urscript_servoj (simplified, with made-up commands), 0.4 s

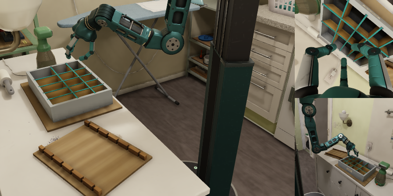R joints -2 1 120 -42 -73 -114, 507 -68 192, 49 -8 -87, -41 86 -31, 46, tips 0 -31 152, 27 16 152, -27 16 153. Torso joints 811. Base. Camera 289 1136 689, -6 -86 -51, -100 7 0
servoj([-0.0414, 0.0208, 2.0895, -0.7329, -1.2775, -1.9820])
rq_move(176)
set_thumb([0.000, -0.031, 0.152])
set_index([0.027, 0.016, 0.152])
set_middle([-0.027, 0.016, 0.153])
set_torso([0.811])
set_base([0.000, 0.000, 0.0000])

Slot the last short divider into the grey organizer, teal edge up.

halt
